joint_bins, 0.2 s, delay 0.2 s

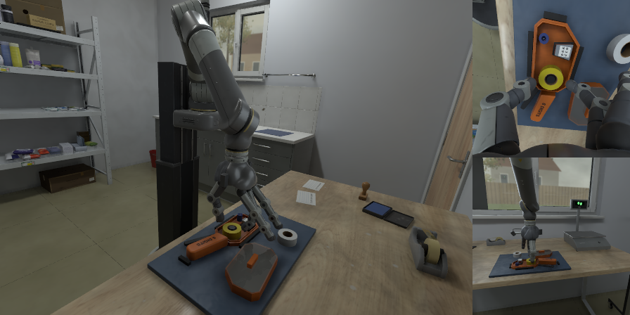R joints 66 54 28 93 -47 48 -33, 476 -424 66, 1 0 -100, 100 -2 1, 57, tips 0 -41 176, 30 122 159, 0 39 178, -30 123 158. Torso joints 912. Base. Camera 727 -925 406, -43 86 -27, 88 47 7

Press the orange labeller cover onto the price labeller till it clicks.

124 135 128 108 128 142 118 52 128 132 128 128 128 128 128 124 128 128 128 128 128 128 128 128
